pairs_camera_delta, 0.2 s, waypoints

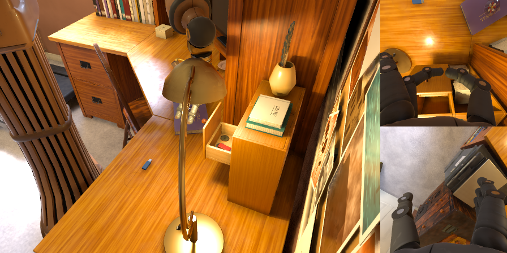R -674 258 445, 4 74 67, 94 -25 22, 126, tips 0 -75 145, 23 74 147, 0 74 147, -23 74 147. L 36 -75 885, 3 73 69, 54 -59 60, 2, tips 0 12 129, 23 -100 132, 0 -8 130, -23 -102 129. Camera 816, -4 -74 -67

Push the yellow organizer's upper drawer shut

R: position x=+0 y=+0 z=+0 | L: position x=-19 y=+26 z=+17 rotation rx=-1.5 ry=+4.5 rz=-7.2 grip=-2 thumb thumb_x=+0 thumb_y=-4 thumb_z=+0 index index_x=+0 index_y=-2 index_z=-2 middle middle_x=+0 middle_y=+4 middle_z=+0 ring ring_x=+0 ring_y=+0 ring_z=+0
